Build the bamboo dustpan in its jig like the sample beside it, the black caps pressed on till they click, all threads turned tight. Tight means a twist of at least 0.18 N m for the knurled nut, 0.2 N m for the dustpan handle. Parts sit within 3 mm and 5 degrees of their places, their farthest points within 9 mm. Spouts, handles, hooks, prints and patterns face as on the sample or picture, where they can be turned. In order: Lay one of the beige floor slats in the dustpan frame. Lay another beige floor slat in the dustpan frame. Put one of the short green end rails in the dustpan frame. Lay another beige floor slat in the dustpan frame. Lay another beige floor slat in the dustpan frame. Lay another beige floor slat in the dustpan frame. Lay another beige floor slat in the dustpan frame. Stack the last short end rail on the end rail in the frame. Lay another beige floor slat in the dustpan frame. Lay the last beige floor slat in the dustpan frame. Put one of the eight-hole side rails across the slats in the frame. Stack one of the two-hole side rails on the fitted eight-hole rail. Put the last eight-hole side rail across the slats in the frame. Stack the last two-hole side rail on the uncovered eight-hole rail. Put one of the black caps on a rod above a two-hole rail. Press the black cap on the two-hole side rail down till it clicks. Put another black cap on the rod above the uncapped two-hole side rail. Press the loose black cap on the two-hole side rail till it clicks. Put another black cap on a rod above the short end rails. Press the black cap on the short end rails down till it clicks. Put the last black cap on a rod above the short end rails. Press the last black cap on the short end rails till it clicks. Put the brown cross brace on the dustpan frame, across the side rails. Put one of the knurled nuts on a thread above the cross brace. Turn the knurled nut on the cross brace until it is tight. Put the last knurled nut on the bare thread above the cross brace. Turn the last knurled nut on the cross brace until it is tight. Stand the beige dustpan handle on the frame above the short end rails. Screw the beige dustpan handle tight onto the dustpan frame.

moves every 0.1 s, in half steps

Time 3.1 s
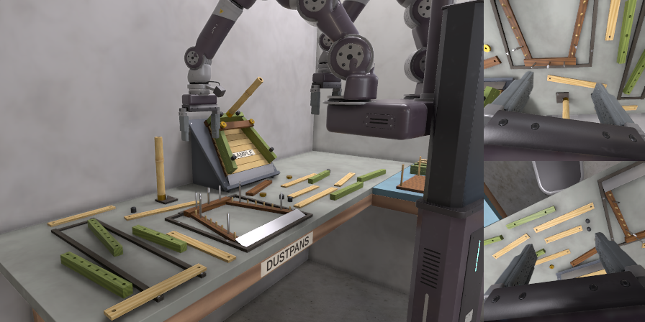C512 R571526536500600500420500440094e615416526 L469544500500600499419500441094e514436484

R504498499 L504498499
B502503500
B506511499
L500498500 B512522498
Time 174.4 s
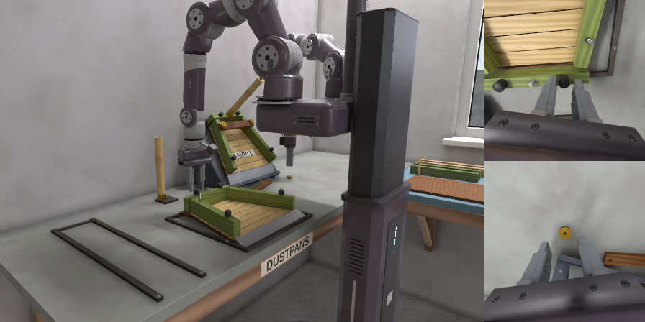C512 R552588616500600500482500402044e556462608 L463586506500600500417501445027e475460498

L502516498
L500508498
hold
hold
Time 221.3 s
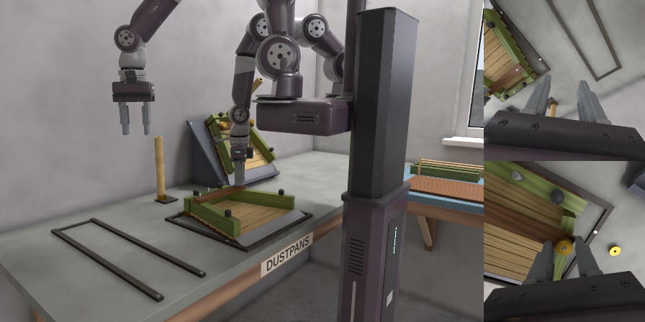C512 R497584523500600500509500600030e516460527 L431536466500600500400500494043e484432467

hold
hold
R502498502500518500500
R502498502500560500500
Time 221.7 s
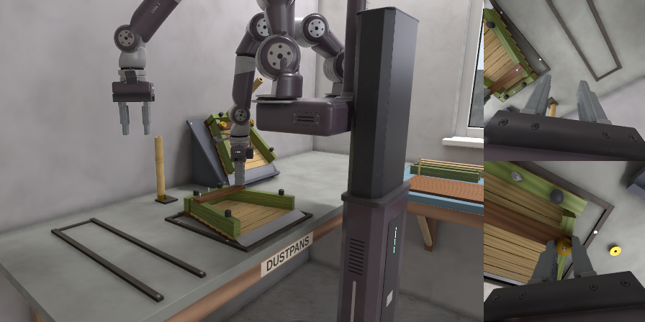C512 R497584523500600500513500599025e516460527 L431536466500600500400500494043e484432467

R502498502502596500500
R502498502502612500500
R504498501502614500500
R504498501502616500500
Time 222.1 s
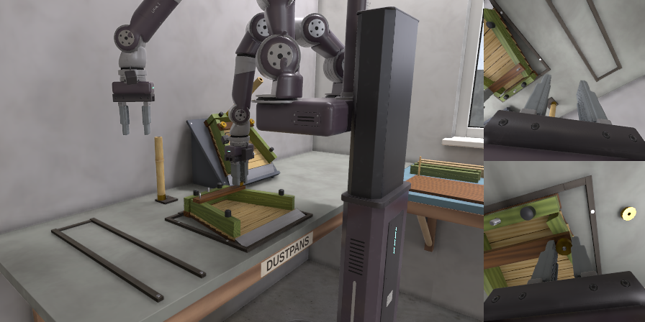C512 R497584523500600500577500564025e516460527 L431536466500600500400500494043e484432467

R504498501502616500500
R504498501502614500500
R504498501502614500500
R502498500502616498500
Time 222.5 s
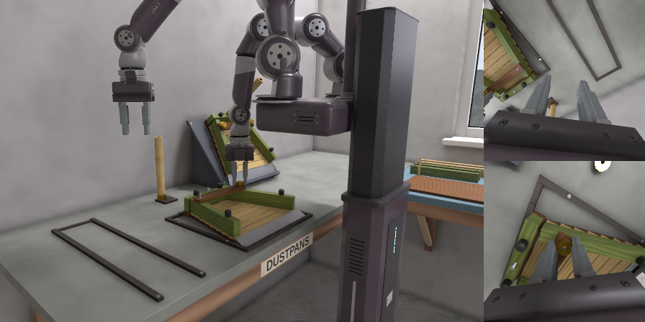C512 R497584523500600500599500488025e517460527 L431536466500600500400500494043e484432467

R502496500500616500500
R502496500500616500500
R502498500500616500500
R502498500502614500500
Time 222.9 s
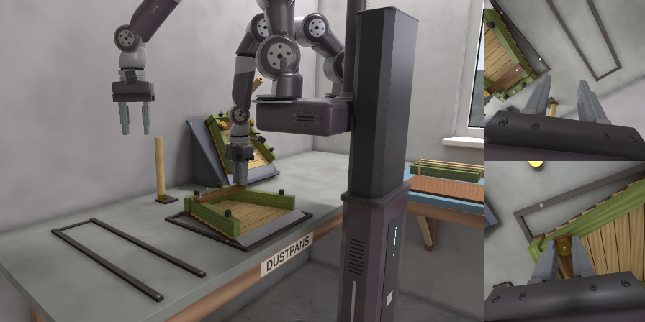C512 R497584523501600500558499418025e517460527 L431536466500600500400500494043e484432467

R502496500502614500500
R502496500500616500500
R502496500500616502500
R502496500502614502500
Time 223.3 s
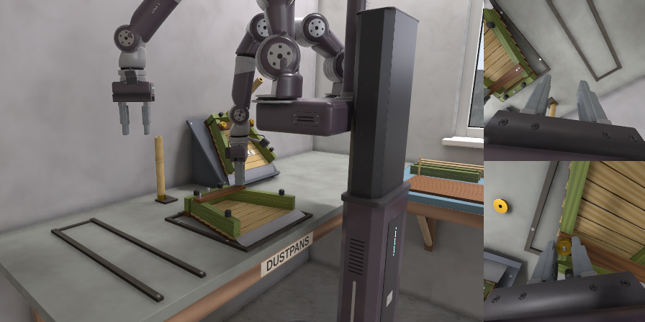C512 R497584523501600500479500402025e517460527 L431536466500600500400500494043e484432467

R502496500502614500500
R502498500500616500500
R502498500500616502500
R502498500502616502504
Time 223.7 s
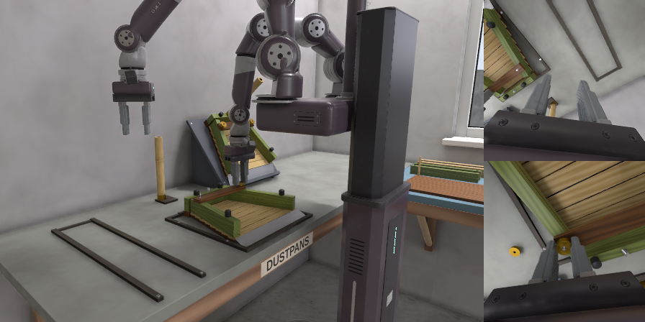C512 R497584523500600500414500449024e516460527 L431535466500600500400500494043e484432467

R502498500502604500500
R502498500500500500500
hold
hold
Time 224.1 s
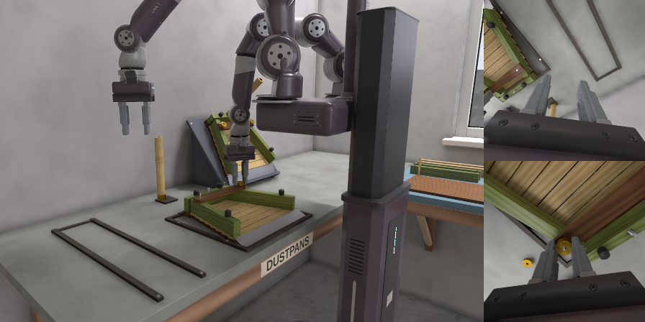C512 R497584523500600500405500468024e516460527 L431536466500600500400500494043e484432467

hold
hold
R502498502500502500490
R502498502500514500500
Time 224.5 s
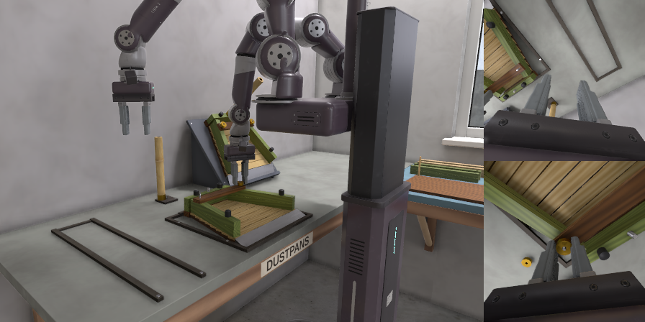C512 R497584523500600500405500469024e516460527 L431536466500600500400500494043e484432467

R502498502500526500500
R504498501500524500500
hold
hold
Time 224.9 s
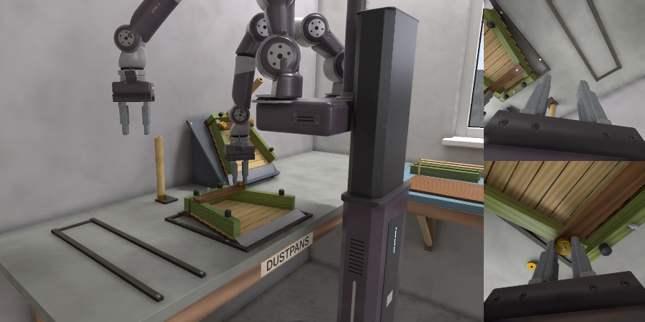C512 R497584523500600500402500480024e516460527 L431536466500600500400500494043e484432467

R502498500
R502498500500502500515
hold
hold
hold
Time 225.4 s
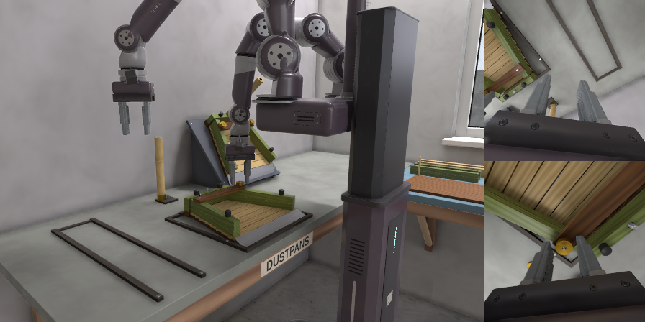C512 R497584523500600500402500480039e516460527 L431536466500600500400500494043e484432467

hold
R504486501
R505472503500498500506
R513460514500490502500
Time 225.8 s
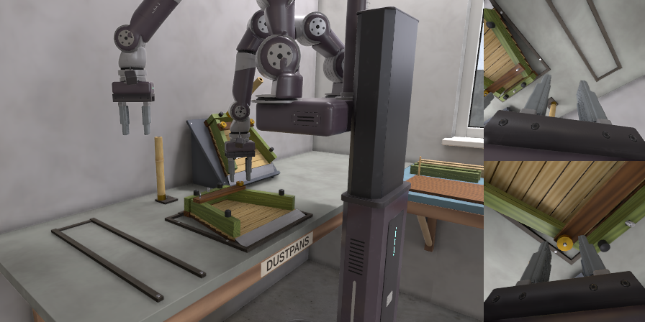C512 R498581524500600500402500479045e517458528 L431536466500600500400500494043e484432467

R526460529500478502500
R539482543500468500500
R545508552500462498500
R548524556500460500500
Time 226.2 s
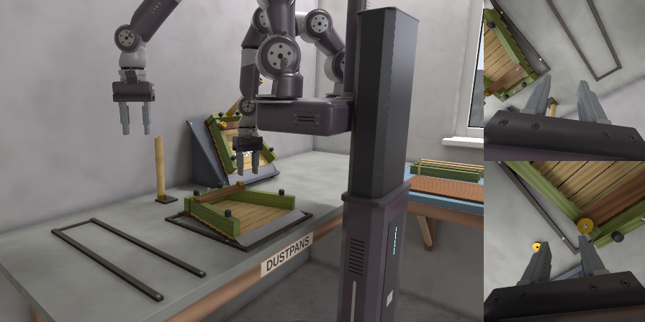C512 R505579533500600500410500457045e520453534 L431535466500600500400500494043e484432467

R547530554500460500500
R549530553500460500500e487524545 Le500502500
R547528552500460500500e489526549
R540526547500466500500e491524545 Le500504500
